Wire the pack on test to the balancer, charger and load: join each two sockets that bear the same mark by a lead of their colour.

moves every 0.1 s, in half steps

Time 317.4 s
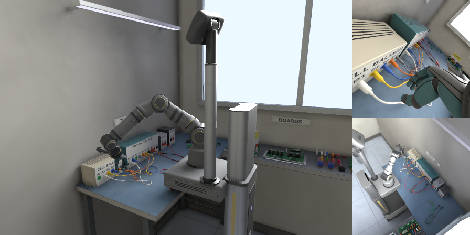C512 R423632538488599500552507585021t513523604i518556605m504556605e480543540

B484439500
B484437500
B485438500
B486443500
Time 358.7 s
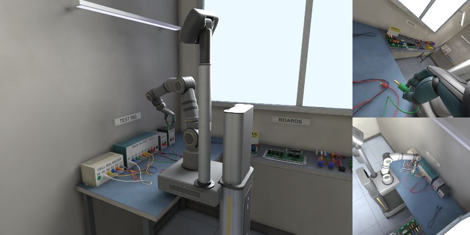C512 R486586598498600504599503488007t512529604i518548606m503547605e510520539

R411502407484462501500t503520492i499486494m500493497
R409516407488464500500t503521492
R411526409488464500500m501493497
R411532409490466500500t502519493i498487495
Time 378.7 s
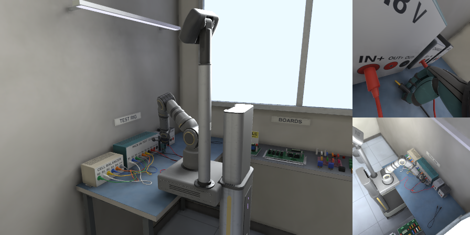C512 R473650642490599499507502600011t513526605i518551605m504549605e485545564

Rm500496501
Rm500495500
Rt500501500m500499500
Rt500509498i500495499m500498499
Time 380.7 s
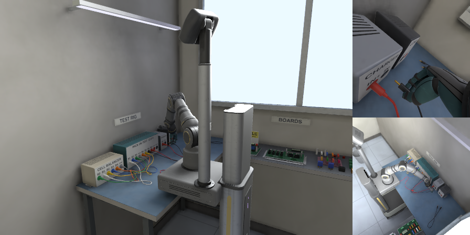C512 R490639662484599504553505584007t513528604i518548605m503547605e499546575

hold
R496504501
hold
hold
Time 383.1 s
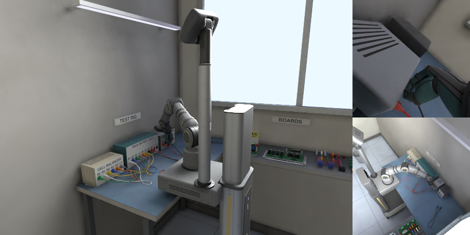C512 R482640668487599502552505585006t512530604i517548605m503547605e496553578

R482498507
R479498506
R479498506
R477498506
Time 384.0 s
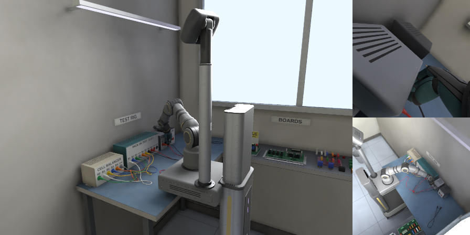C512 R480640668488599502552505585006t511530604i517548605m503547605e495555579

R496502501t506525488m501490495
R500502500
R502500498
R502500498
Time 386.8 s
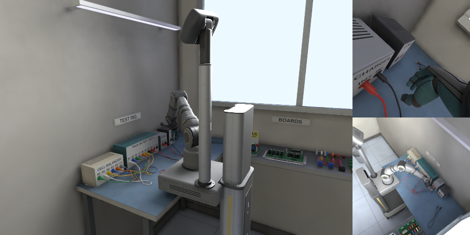C512 R494633661487599500551507586020t513523604i518555605m503556605e503542573

B486469500
B480457500
B476449500
B473443500
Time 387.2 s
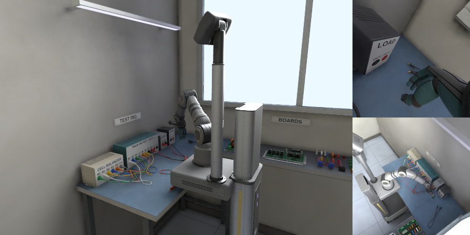C512 R511633673487599499551507586020t513523604i518555605m503556605e517541583

B472441500
B472441500
B474444500
B477450500
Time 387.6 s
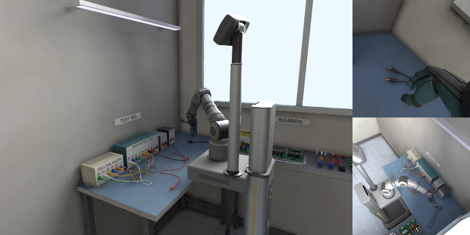C512 R533633687487599499551507586020t513523604i518555605m503556605e539541598

B481458500
B486469500
B491481500
hold
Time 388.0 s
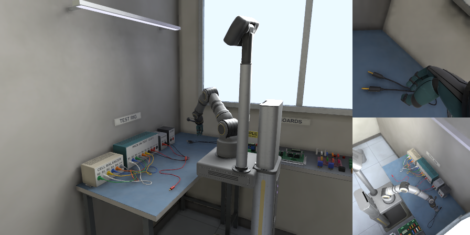C512 R543633695487599499551507586020t513523604i518555605m503556605e552541606

hold
hold
hold
hold
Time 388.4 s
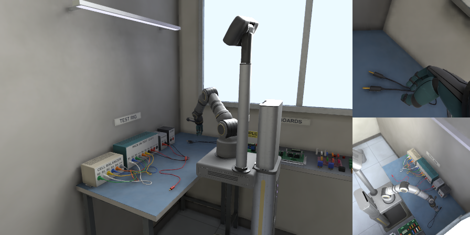C512 R543633694487599499551507586020t513523604i518555605m503556605e552541606

hold
hold
R478494498m500499500
R453490492502498500500
R422486468505490497500
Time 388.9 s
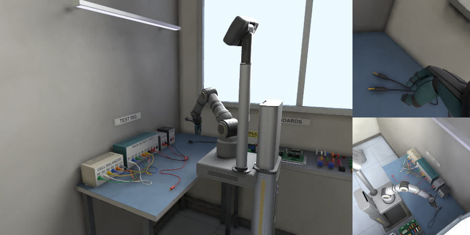C512 R540632694487599500551507586020t513523604i518555605m503555605e551541606

R407484443507484495500
R403484416509478494500
R408486400511476494500
R418488388511476496500
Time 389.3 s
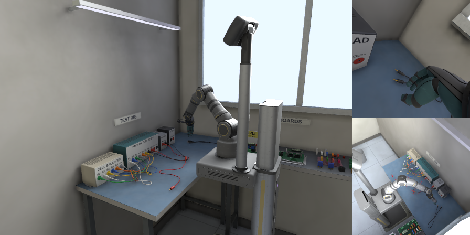C512 R524629681490599504541500591019t513523604i518555605m503555605e542537595

R425492383511476496500
R434494381511476496500e480468409
R436496377511474496500
R441496376511474498500
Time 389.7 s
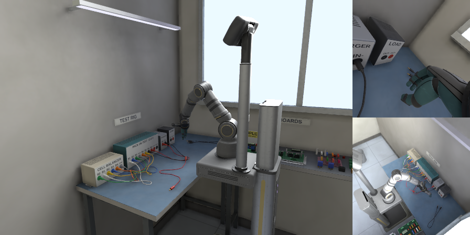C512 R510628658492599510524492597019t513523604i518555605m503555605e538531579

R445496373509474497500
R449498373508474499500
R452498372506474499500
R454500372506474499500
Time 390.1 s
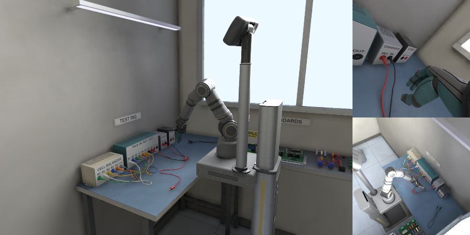C512 R501627635490598514508486599019t513523604i518555605m503555605e539527564

R458500371504474499500
R460502369504474499500
R462502369502474500500
R464502370500474500500
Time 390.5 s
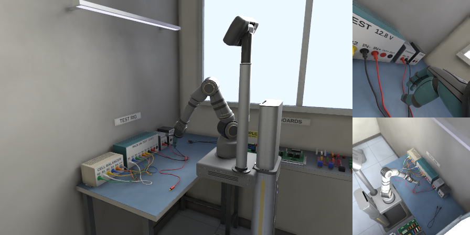C512 R495627615489598516495484599019t513523604i518555605m503555605e545524557

R468504368498474500500
R470504369498474500500
R473506367496472499500
R475506368496472499500
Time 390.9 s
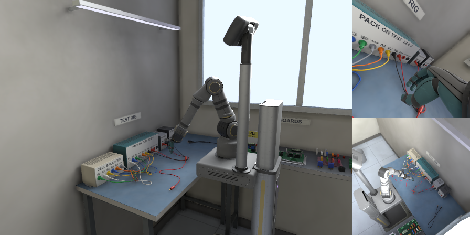C512 R488628588486598513477484596019t513523604i518555605m503555605e548523553

R479506368494472499500
R483506369492472497500
R487508368491472496500
R493510369491472496500
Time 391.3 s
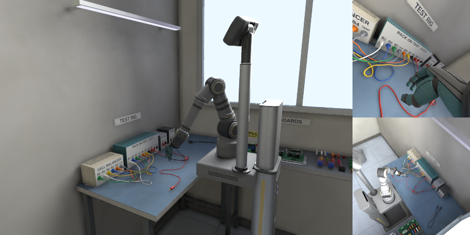C512 R485630565486599506460489591019t513523604i518555605m503555605e550523549

R497512369491472496500
R505516369489470494500
R515518371487470492500
R530522379487470492500
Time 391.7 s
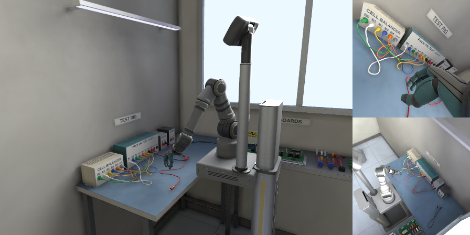C512 R487632541489599498444496583019t513523604i518555605m503555605e550524544

R543524394487472492500
R548524423491478494500
R545520453493486495500
R534514478496492497500
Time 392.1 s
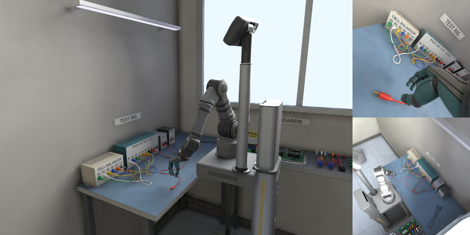C512 R495637527493599492435502576019t513523604i518555605m503555605e551524541

R524508492496496497500
R514504499
hold
hold
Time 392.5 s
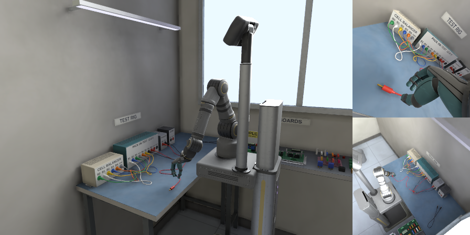C512 R497638526494599491433503575019t513523604i518555605m503555605e552524540

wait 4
R497498504
hold
hold
hold
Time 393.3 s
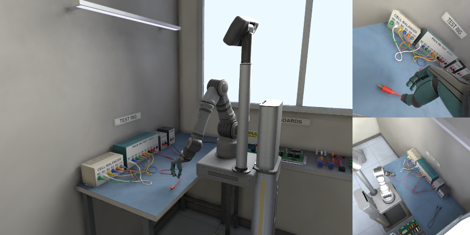C512 R497637527494599491434503575019t513523604i518555605m503555605e552524541

R494506497500490500500
R487514492500482500500
R480524484500470502500
R477530482500466502500
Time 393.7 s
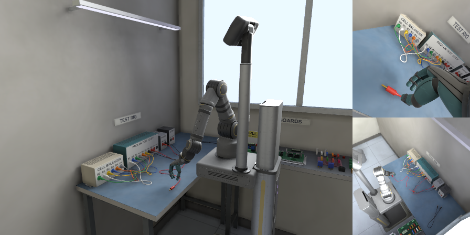C512 R495640524495599490425502566019t513523604i518555605m503555605e550525539

R480536484500468500500
R486538489500478500500
R491536494500488500500
R496532497
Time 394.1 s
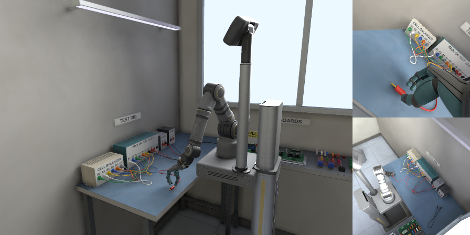C512 R492647522496599490417502556019t513523604i518555605m503555605e546529535

R498528502
R500526502
R500518502
hold
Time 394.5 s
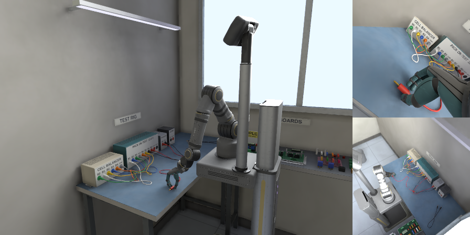C512 R492650522496599491417502556019t513523604i518555605m503554604e543532532

hold
Rm500502502
hold
Rt500502500i500498500m500500502
Rt500505500i500496500m500497501
Ri500495500
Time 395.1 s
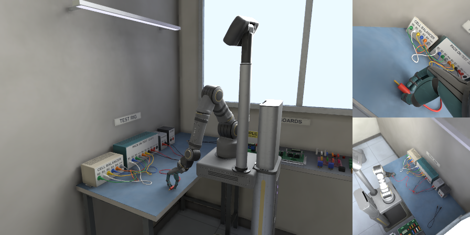C512 R492650522495599491417501556015t513526605i518553605m503553604e543532532

Rt500505500i500495500m500497501
Rt500505500i500495500m500497501
Rt499500500
Ri499500500m500496501
